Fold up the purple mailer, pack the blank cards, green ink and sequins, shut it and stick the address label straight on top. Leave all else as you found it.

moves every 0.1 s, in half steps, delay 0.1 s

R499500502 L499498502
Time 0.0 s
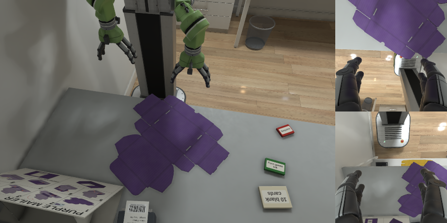C555 R441657432500600500598500481126t518426647i518574647m482574647r482426647e411615500 L518669407500600500402500519126t518574647i518426647m482426647r482574647e508622482

hold
Re500498500 L500500503e500514497
hold
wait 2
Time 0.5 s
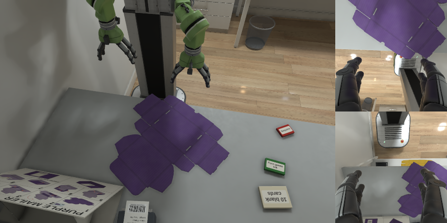C555 R441657432500600500598500481126t518426647i518574647m482574647r482426647e411615500 L518669407500600500402500519126t518574647i518426647m482426647r482574647e509623481

hold
B500501500
B501506500
B503516500
B504526499
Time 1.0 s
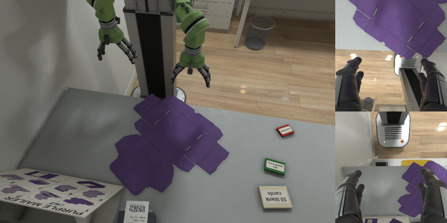C555 R441657432500600500598500481126t518426647i518574647m482574647r482426647e412614500 L519668407500600500402500519126t518574647i518426647m482426647r482574647e510623481

B506536499
B508544499
B509550499
B509554498
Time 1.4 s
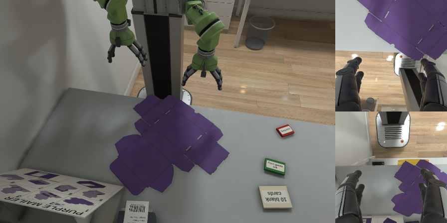C555 R455657427500600500598500481126t518426647i518574647m482574647r482426647e426614495 L533668402500600500402500519126t518574647i518426647m482426647r482574647e524623475

B509557498
B509557499
B509555499
B509552499
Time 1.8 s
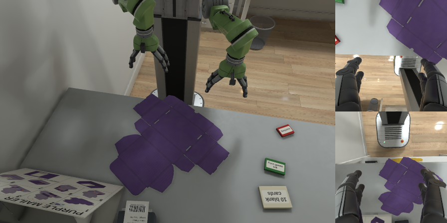C555 R482657417500600500598500480126t518426647i518574647m482574647r482426647e455614484 L559669391500600500402500520126t518574647i518426647m482426647r482574647e553623464

B508547499
B507539499
B505530499
L492496504 B503521499
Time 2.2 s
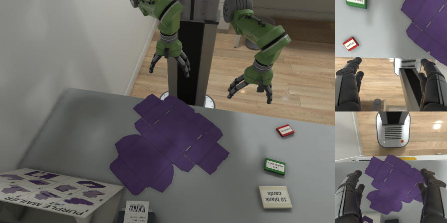C555 R500657409500600500598500480126t518426647i518574647m482574647r482426647e472614478 L578669383500600500402499520126t518574647i518426647m482426647r482574647e569623458

R492498507 B502511499
hold
hold
hold
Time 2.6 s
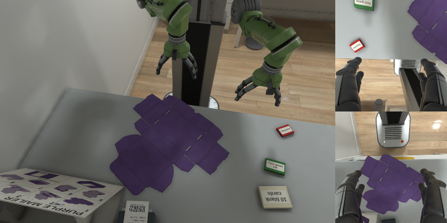C555 R504657408500600500598500480126t518426647i518574647m482574647r482426647e474614477 L581669382500600500402500520126t518574647i518426647m482426647r482574647e572623457

hold
hold
R504500501 L504502501
R502510501e500510500 L502510501e500510500
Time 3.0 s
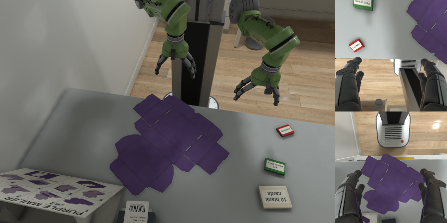C555 R503657409500600500598500480126t518426647i518574647m482574647r482426647e474614477 L580669382500600500402500520126t518574647i518426647m482426647r482574647e572623457

R499526502e500526500 L499524502e500526500
R496540502e500540500 L498538503e500538500
R498548503e499546502 L499548502e499544502
R499552502e499550502 L499552502e500548500
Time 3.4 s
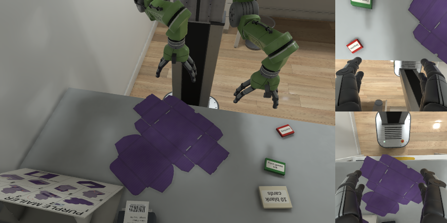C555 R503664408500600500598500480126t518426647i518574647m482574647r482426647e474622477 L581676382500600500402500520126t518574647i518426647m482426647r482574647e572631457

R500546503e500546500 L499546502e500546500
R502540501e500542500 L500540500e500542500
R502540501e500542500 L500540500e500542500
R499536502e500538500 L499534502e500540500
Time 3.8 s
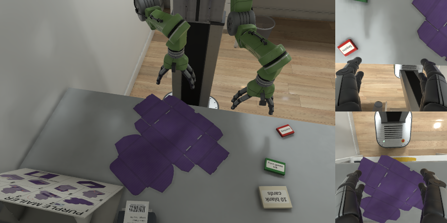C555 R503674408500600500598500480126t518426647i518574647m482574647r482426647e474632477 L581686382500600500402500520126t518574647i518426647m482426647r482574647e572641457

R499522502e501528498 L499520502e501530498
R499506502
hold
hold
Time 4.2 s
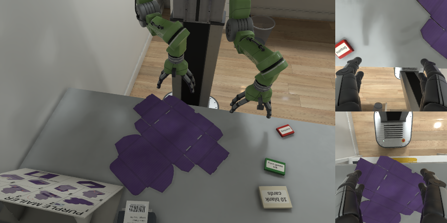C555 R503678408500600500598500480126t518426647i518574647m482574647r482426647e474636477 L580690382500600500402500520126t518574647i518426647m482426647r482574647e572645456

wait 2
Lt500501500i500499500m500499500r500501500
Lt500508496i500492496m500492496r500508496
Lt500517489i500482490m500482490r500518490
Lt500523484i500476485m500476485r500524485
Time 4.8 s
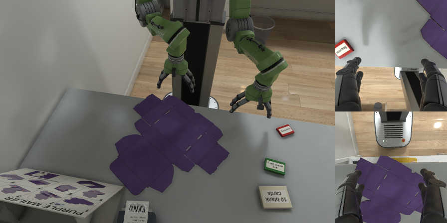C555 R503678408500600500598500480126t518426647i518574647m482574647r482426647e474636477 L580690382500600500402500520126t518576646i518424646m482424646r482576646e572644456

Lt500519485i500479486m500479486r500521486
hold
hold
Li500499498m500499498r500501498
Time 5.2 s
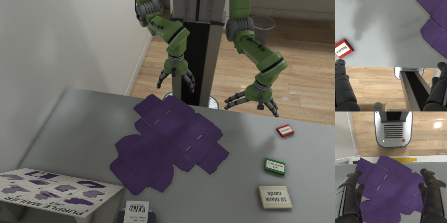C555 R503678408500600500598500480126t518426647i518574647m482574647r482426647e474636477 L580690382500600500402500520126t518600628i518399630m482399630r482601630e572644456

hold
Rt500499499i500502499m500502499r500498499
Rt500492496i500508496m500508496r500492496
Rt500482489i500518490m500518490r500482490
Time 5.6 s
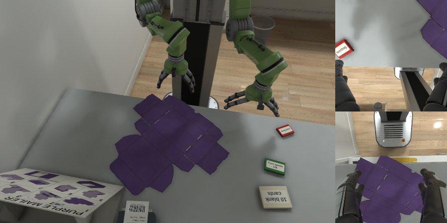C555 R503678408500600500598500480126t518426646i518574647m482574647r482426647e474636477 L580690382500600500402500520126t518601627i518399629m482399629r482601629e572644456

Rt500477484i500524485m500524485r500476485
Rt500480485i500521486m500521486r500479486
Rt500490490
Rt500497496
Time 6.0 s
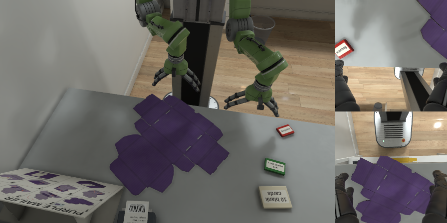C555 R503678408500600500598500480126t518400629i518599631m482599631r482401631e474636477 L580690382500600500402500520126t518601627i518399629m482399629r482601629e572644456

hold
hold
R492500504500492500500i500500499m500500499r500500499 L491496491499530502500t500499500i500501501m500501501r500499501
R485502507500484500500 L483494483498562506500t500495504i500508506m500508506r500492506
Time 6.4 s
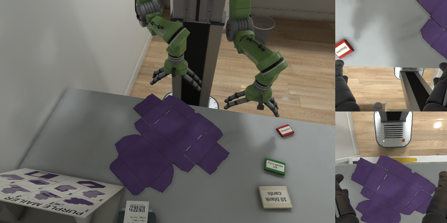C555 R503678409500600500598500481126t518399627i518602629m482602629r482398629e474636477 L580690382500600500403500523126t518601627i518399629m482399629r482601629e572644456

R484502505500482500500 L481492479500572507500t500498502i500503502m500503502r500497502
R482502504500484500500 L481492479498572506500t500495504i500505502m500505502r500495502
R482502504500484500500 L479492477498572506500t500493505i500503501m500503501r500497501
R484502505500482500500 L479494477498572506500t500493505i500505502m500505502r500495502
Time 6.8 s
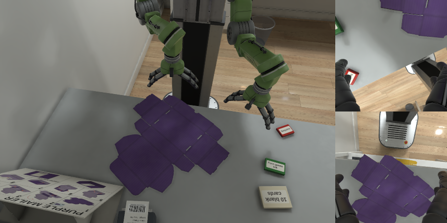C555 R499679409500600500600500494126t518399627i518601630m482601630r482399630e474635479 L576688377495600500429496571126t518597631i518405633m482405633r482595633e572645451

R482502507500482500500 L482492477497572508500t500495504i500505504m500505504r500495504
R482502507500482500500 L482492477497570508500t500496503i500505504m500505504r500495504
R482500504500482500500 L481492479498570506500t500496503i500505504m500505504r500495504
R482502504500482500500 L479492477498572506500t500494504i500507504m500507504r500493504
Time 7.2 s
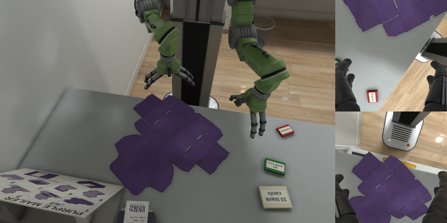C555 R496679410501600500600499508126t518399627i518600630m482600630r482399630e473634482 L572687371491600503477495597126t518589636i518410637m482410637r482590637e573645445

R482502507500484500500 L479492477498572506500t500497503i500506504m500506504r500494504
R482502507500484500500 L479492477498572506500t500495504i500505504m500505504r500495504
R484502505500482500500 L481492479498570506500i500504503m500504503r500496503
R484500505500482500500 L481492479498570506500t500494504i500506503m500506503r500494503
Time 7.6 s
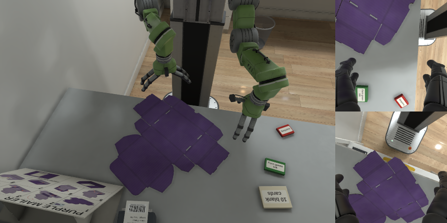C555 R492680411501600501598499521126t518399627i518600630m482600630r482399630e473633484 L567686366489599507533497594126t518584641i518417641m482417641r482583641e572644437

R482500507500482500500 L479492477498570506500i500507504m500507504r500493504
R482502507500482500500e501506508 L479492477498572506500t500494503
R482502504500484500500e501510506 L479492477497572508500t500497502i500504503m500504503r500496503
R482502504500484500500e502506504 L479490477497570508500t500495503i500506502m500506502r500494502
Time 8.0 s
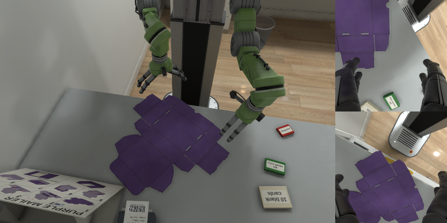C555 R488680412501600501594499535126t518399627i518600630m482600630r482399630e473633486 L562684361490599512578500563126t518577645i518423645m482423645r482577645e571642428

R484502505500482500500e502502507 L479490477498570506500t500492502i500507501m500507501r500493501
R484504505500482500500e502502507 L481492479498572506500t500494501
R482504507500484500500e504504505 L481492479498572506500t500492500i500504500m500504500r500496500
R482506507500484500500e504506505 L479492477498572506500t500497500i500504500m500504500r500496500
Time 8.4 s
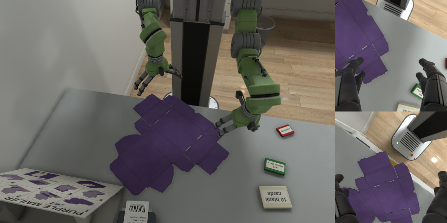C555 R484681413502600501588498548126t518399627i518600630m482600630r482399630e474634487 L558683355493598517600506506121t518569647i518431647m482431647r482569647e569637419

R482506504500482500500e503506502 L479492477497572508500t500498500i500504500m500504500r500496500
R482508504500482500500e503504502 L478492479497572508500t500496500i500504500m500504500r500496500
R480508503499482502500e503502502 L480492480498570506500t500492499i500504499m500504499r500496499
R480510503499482502500 L480490480498570506500t500495499i500506499m500506499r500494499
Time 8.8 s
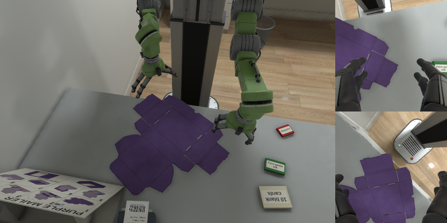C555 R479683413501600501580498560126t518399627i518600630m482600630r482399630e475635488 L553681350498598518588511453109t518562647i518437647m482437647r482563647e566635413

R480514503500484500500 L481490479497572508500t500494500i500504500m500504500r500496500
R483518503500486500500 L479492477497572508500t500497500i500505500m500505500r500495500
R483518500500488500500 L478492479495572506500t500493500i500506500m500506500r500494500
R486518499500490500500 L480492480496572505500t500497500
